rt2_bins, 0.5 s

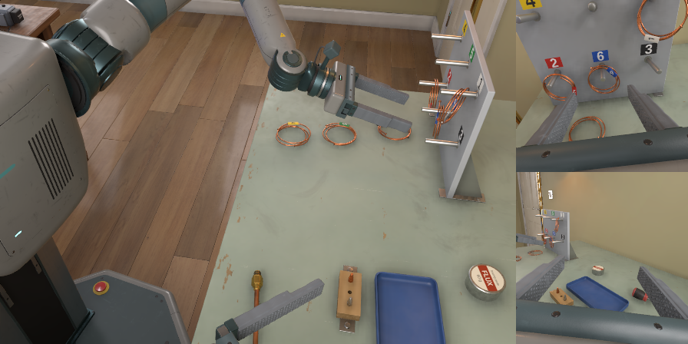R 642 -87 182, 59 81 -7, 80 -59 -6, 128. L 634 498 89, 94 18 -30, 19 -98 0, 88. Camera 638 -363 685, -26 68 -69, 94 35 0

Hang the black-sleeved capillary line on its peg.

0 128 128 128 128 128 128 0 120 143 116 112 196 138 71
